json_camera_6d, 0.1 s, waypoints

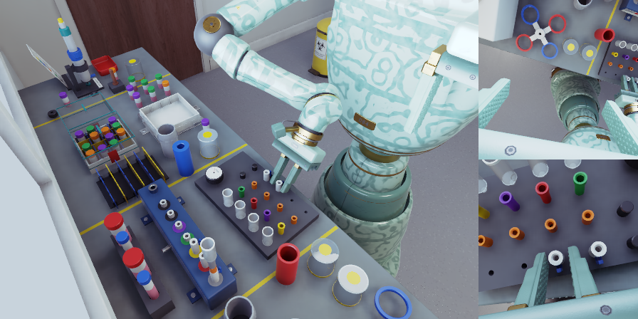R 98 58 793, -38 84 38, -64 -54 55, 25. L 234 -11 335, 4 68 73, -64 -54 55, 110. Base. Camera 657, -4 -68 -73
{"right": {"position": [0.098, 0.058, 0.793], "rotation": [-0.671, 0.034, -0.740, -0.635, -0.541, 0.551], "gripper": 0.025}, "left": {"position": [0.234, -0.011, 0.335], "rotation": [-0.766, 0.491, -0.415, -0.641, -0.539, 0.546], "gripper": 0.110}, "base": [0.000, 0.000, 0.000]}

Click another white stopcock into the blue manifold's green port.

{"right": {"position": [0.098, 0.058, 0.793], "rotation": [-0.671, 0.034, -0.741, -0.636, -0.540, 0.551], "gripper": 0.000}, "left": {"position": [0.233, -0.011, 0.336], "rotation": [-0.766, 0.491, -0.415, -0.641, -0.539, 0.546], "gripper": 0.110}, "base": [0.000, 0.000, 0.000]}
